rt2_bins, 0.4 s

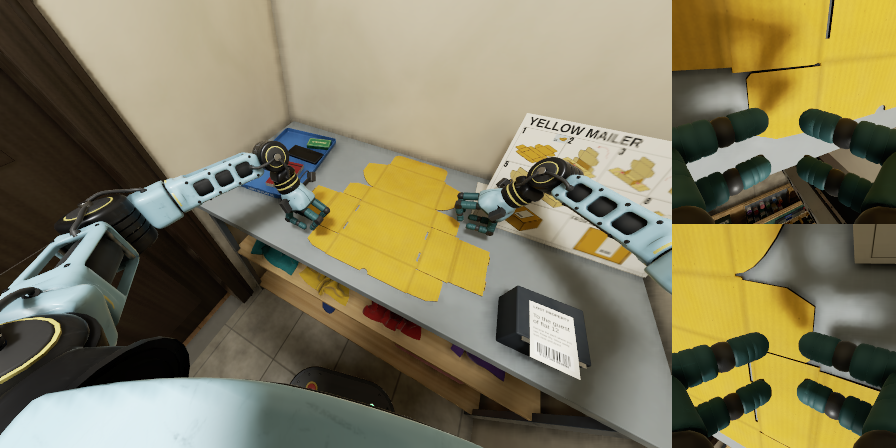R 604 -235 861, 12 44 -89, -24 -86 -45, 17, tips 19 -16 109, 19 16 109, -19 16 109, -19 -16 109. L 485 165 861, -12 -44 -89, -24 -86 45, 17, tips 19 16 109, 19 -17 109, -19 -16 109, -19 17 109. Base. Head 14 52. Camera 128 17 1359, 60 14 -79, 23 -97 0

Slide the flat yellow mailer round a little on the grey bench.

0 127 128 97 128 128 126 217 128 128 128 128 128 128 128 128 128 128 128 128 131 127 97 128 128 126 216 128 128 128 128 128 128 128 128 128 128 128 128 128 128 128 128 128
